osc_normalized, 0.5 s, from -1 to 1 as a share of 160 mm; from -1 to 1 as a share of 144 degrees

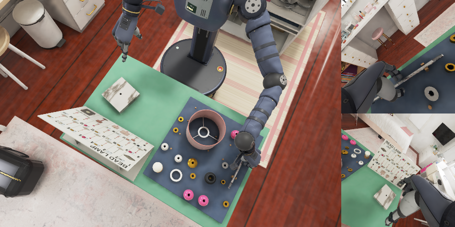R 498 -103 340, 0 0 -100, 100 0 0, 72, tips 15 -12 123, 16 105 124, 6 44 74, -10 40 66, -21 39 60. L 602 525 36, 0 -14 -99, -3 -99 14, 26, tips 15 -26 124, 24 -67 125, 6 -67 125, -10 -40 66, -21 -39 60. Base. Camera 858 274 1081, -26 -15 -95, -50 87 0

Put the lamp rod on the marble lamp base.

[0.000, 0.000, 0.000, 0.000, 0.000, 0.000, -0.50, 0.000, 0.000, 0.000, 0.000, 0.000, 0.000, 0.000, 0.000, 0.000, 0.000, 0.000, 0.000, 0.000, 0.000, 0.000, 0.004, -0.004, -0.006, 0.000, 0.000, 0.004, 0.68, -0.001, -0.033, 0.000, -0.001, 0.037, -0.001, 0.000, 0.032, 0.000, 0.000, 0.000, 0.000, 0.000, 0.000, 0.000, 0.000, 0.000, 0.000]
